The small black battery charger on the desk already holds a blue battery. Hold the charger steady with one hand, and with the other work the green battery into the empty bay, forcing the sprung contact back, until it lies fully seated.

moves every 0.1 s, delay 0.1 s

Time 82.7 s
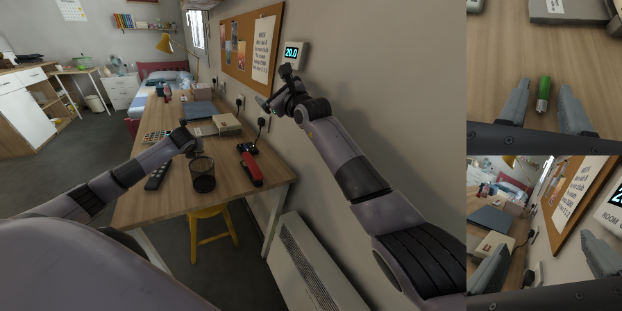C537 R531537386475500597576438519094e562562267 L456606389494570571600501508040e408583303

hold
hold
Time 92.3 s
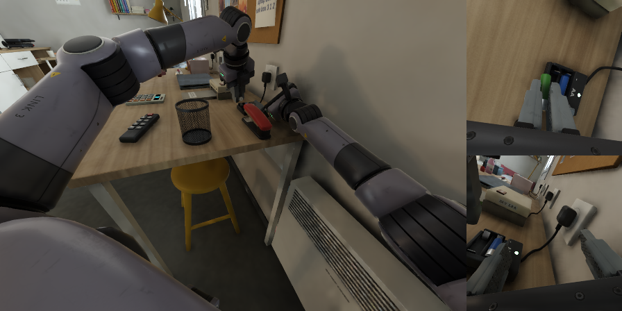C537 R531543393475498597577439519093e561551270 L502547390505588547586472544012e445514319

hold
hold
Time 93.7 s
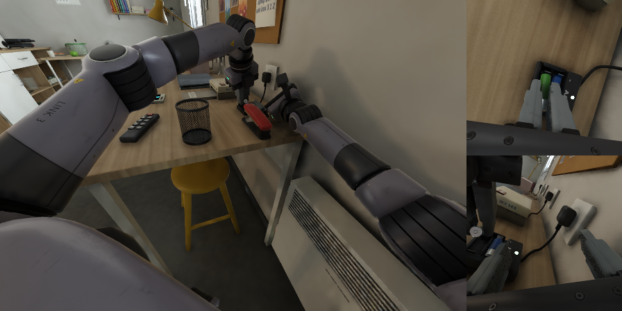C537 R531543393475498597577439518093e561551270 L507552394507589545586472543012e453518320

L500509502
L499507501
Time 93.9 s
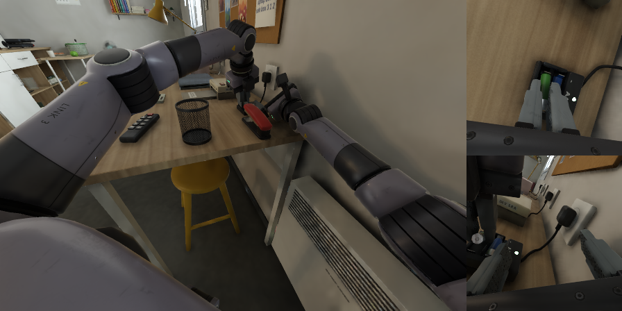C537 R531543393475498597577439518093e561551270 L507554395507589545586471543012e453518320

L499504501
L500502501500500500510
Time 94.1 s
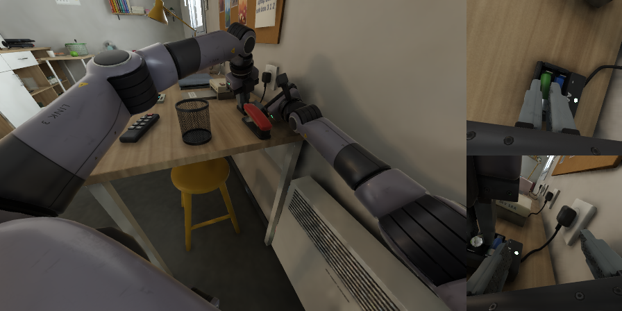C537 R531543393475498597577439518093e561551270 L507554395508589545586471542012e452519320

L500502501499500500508
hold
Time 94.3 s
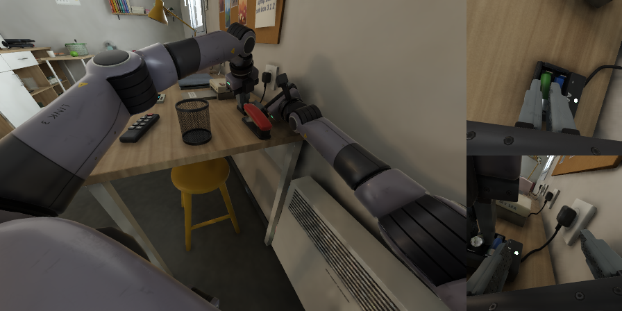C537 R531543393475498597577439518093e561551270 L507554395508589545586471543012e452519320

hold
hold
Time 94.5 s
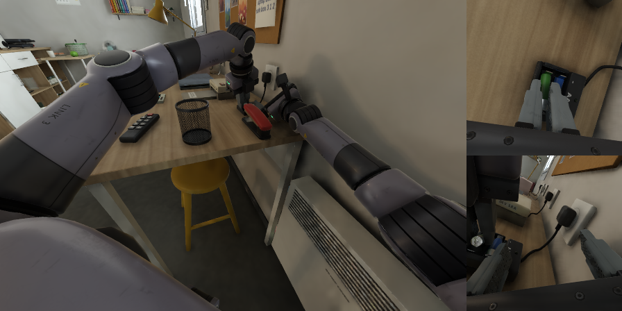C537 R531543393475498597577439518093e561551270 L507554395508589545586471543022e452519320

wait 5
L501502501
hold
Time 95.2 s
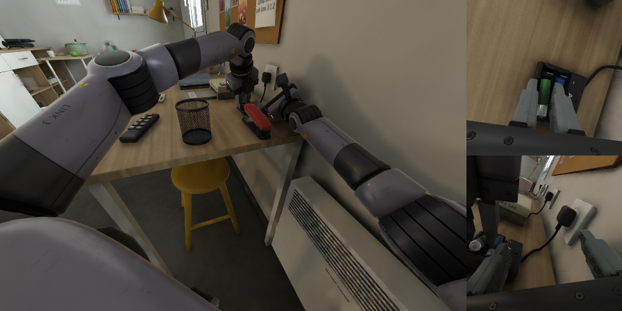C537 R531543393475498597577439518093e561551270 L507554395507589544586472543020e453519320

hold
L500497500
L499492498
L498489498
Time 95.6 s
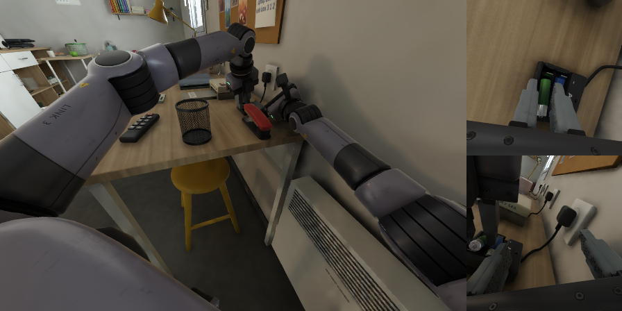C537 R531543393475498597577439518093e561551270 L507553394507589544586472543020e452518320

L498492498
L499496499
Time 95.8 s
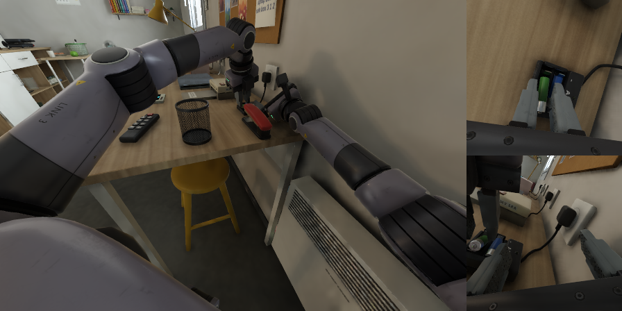C537 R531543393475498597577439518093e561551270 L506552394508589544586471543020e452517320

L499499500
hold
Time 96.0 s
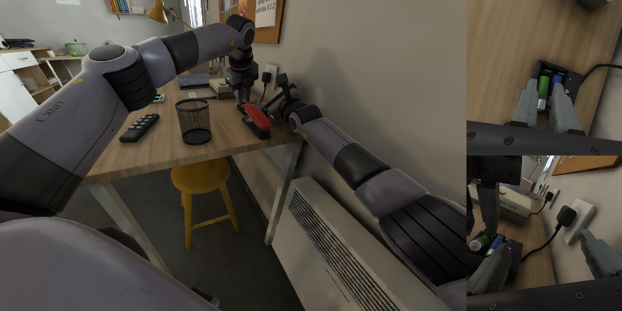C537 R531543393475498597577439518093e561551270 L506550394508589544586471543020e452517320

L500500501500500500480
hold
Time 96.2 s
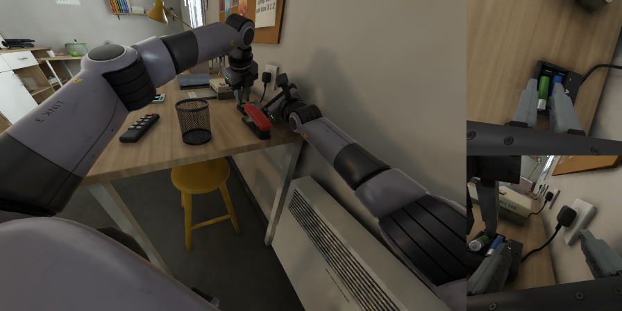C537 R531543393475498597577439518093e561551270 L506550394508589544586471543020e452517320

hold
hold
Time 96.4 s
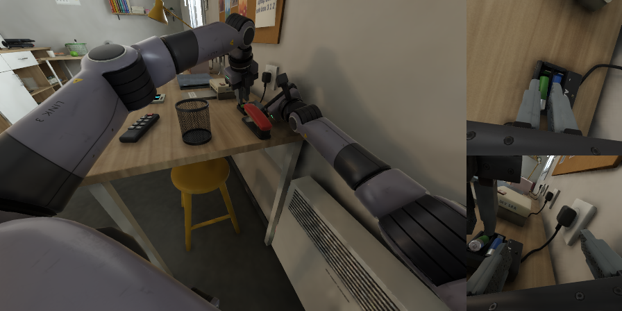C537 R531543393475498597577439518093e561551270 L506550394508589545586471543000e452517320

hold
hold
L502502499
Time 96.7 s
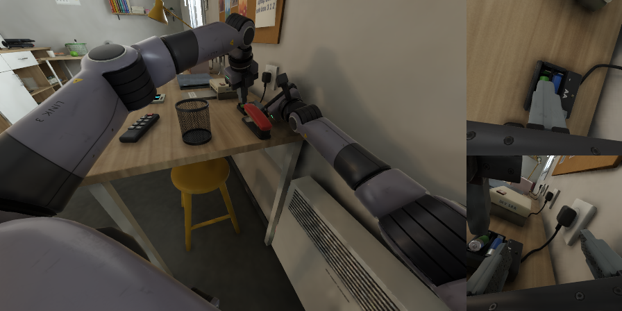C537 R531543393475498597577439518093e561551270 L506550394508589545586471543000e452517320

L505503496
L506504496
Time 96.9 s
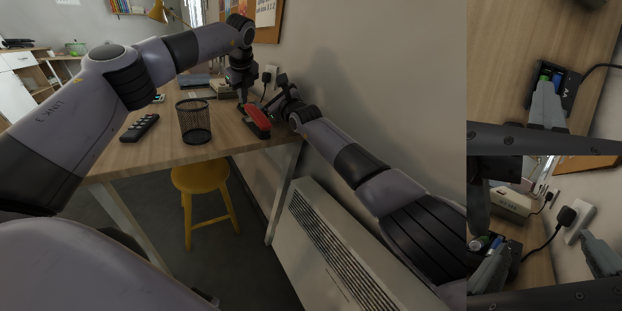C537 R531543393475498597577439518093e561551270 L507550393508589545586471543000e452517320

L504505498
L502506500
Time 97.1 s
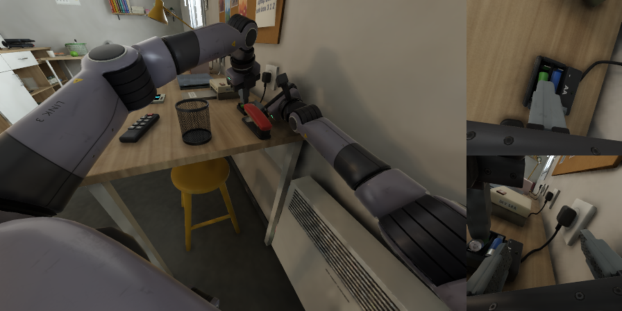C537 R531543393475498597577439518093e561551270 L508551393508589545586471543000e452517320

L500508502
L499509503
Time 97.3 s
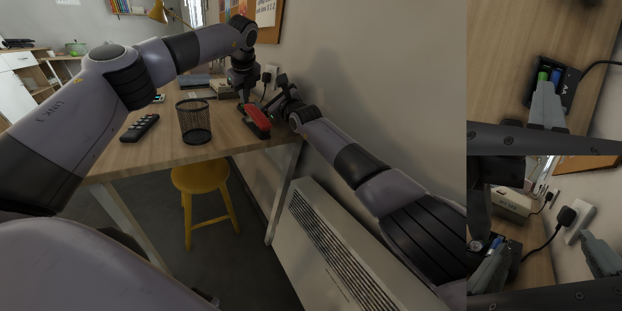C537 R531543393475498597577439518093e561551270 L508551393508589545586471543000e452517320

L498511504
L498511504499500501500
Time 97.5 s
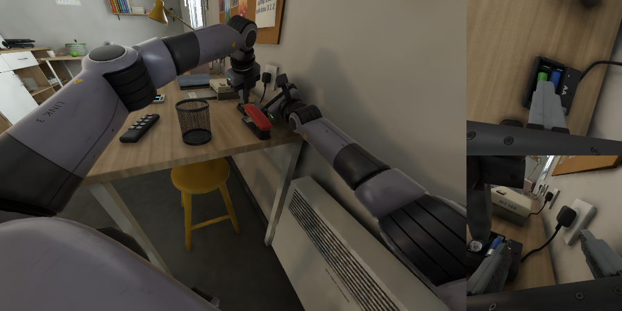C537 R531543393475498597577439518093e561551270 L508552393508589545586471543000e452517320

L499504503
hold
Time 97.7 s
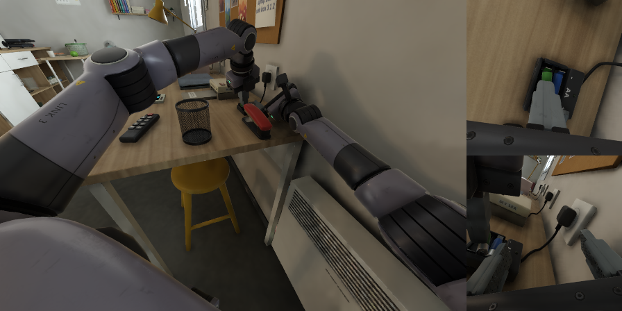C537 R531543393475498597577439518093e561551270 L507553393508589545586471542000e452518320

hold
L500500501
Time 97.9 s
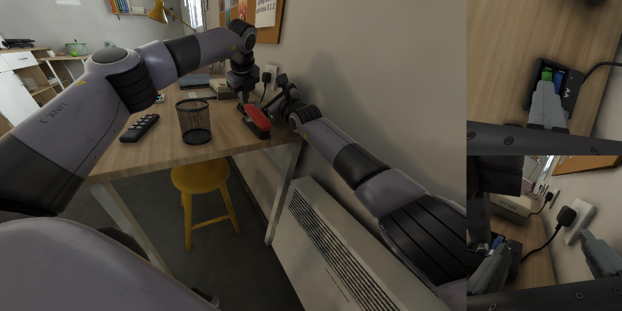C537 R531543393475498597577439518093e561551270 L507553393508589545586471542000e452518320

L501497501500500500510
L500494500
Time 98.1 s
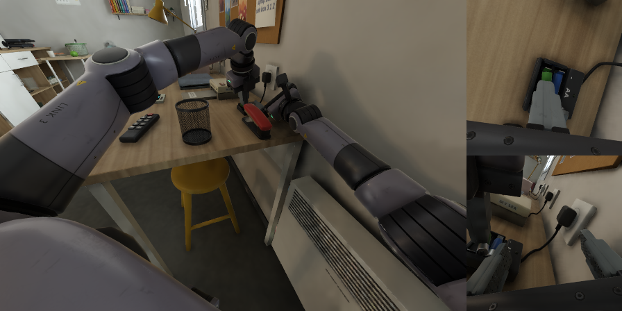C537 R531543393475498597577439519093e561551270 L508552393508589545586471542000e453518320

L499494500500500500540
L498498500500500500540
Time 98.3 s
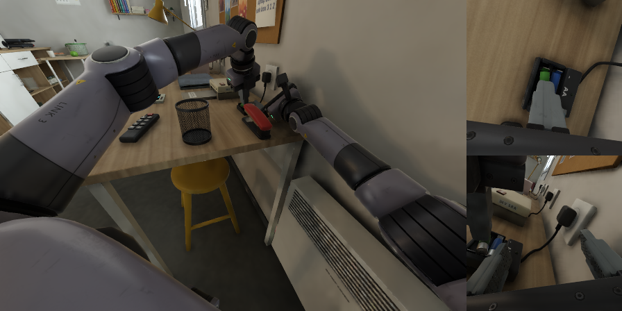C537 R531543393475498597577439519093e561551270 L507551393508589545586471542000e453517320

L499502499500500500540
L499504500500500500521
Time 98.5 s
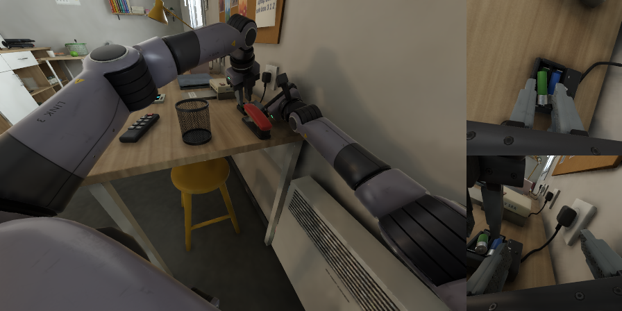C537 R531543393475498597577439519093e561551270 L507551393508589545586471542038e453517320

L500504501
hold
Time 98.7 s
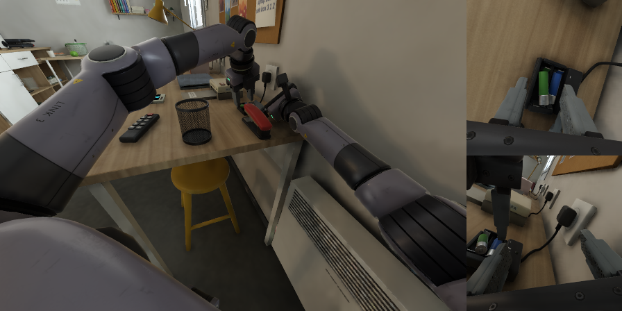C537 R531543393475498597577439519093e561551270 L507551393508589545586471542045e452517320

L500502500
hold
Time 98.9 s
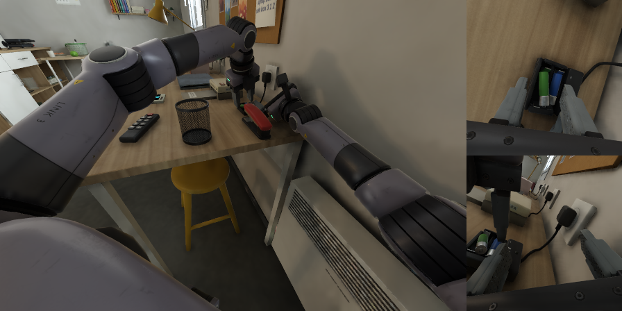C537 R531543393475498597577439519093e561551270 L507552393508589545586471542045e452517320

hold
L499505499
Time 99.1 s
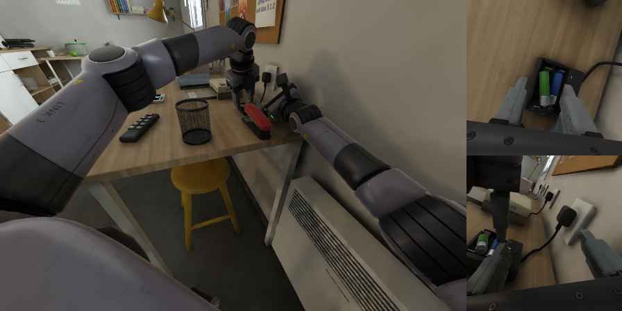C537 R531543393475498597577439519093e561551270 L507552393508589545586471542045e451517320

L498509496
L498510496
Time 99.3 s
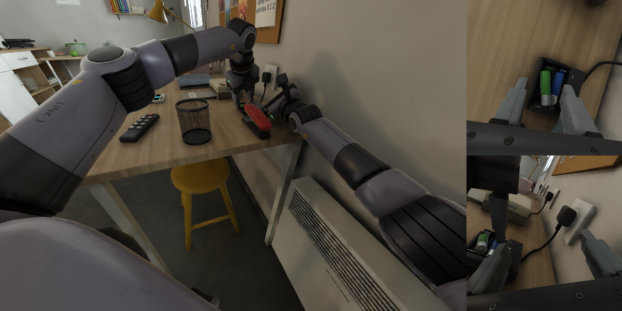C537 R531543393475498597577439519093e561551270 L507553392508589545586471542045e450518320

L498508497
L497505499
